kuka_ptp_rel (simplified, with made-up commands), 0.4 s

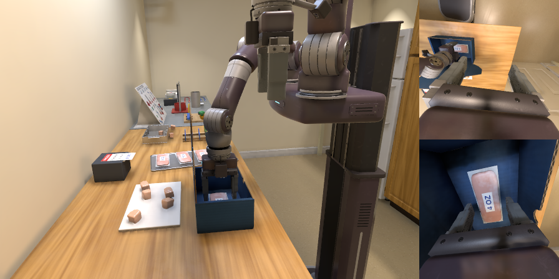R joints -56 68 25 44 0 42 -40, 345 243 42, 0 1 -100, -99 -11 -1, 72. L joints 53 5 5 118 0 51 -53, 247 440 367, 0 0 -100, 0 100 0, 94. Torso joints 863. Base. Camera 341 926 423, 4 -96 -29, -100 -3 -4

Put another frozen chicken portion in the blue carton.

R: PTP_REL {A1 1.47, A2 -19.48, A3 6.63, A4 14.74, A5 0.06, A6 -1.89, A7 -1.52}
L: PTP_REL {A1 -0.10, A2 -0.04, A3 -0.02, A4 0.02, A5 -0.03, A6 0.03, A7 0.12}
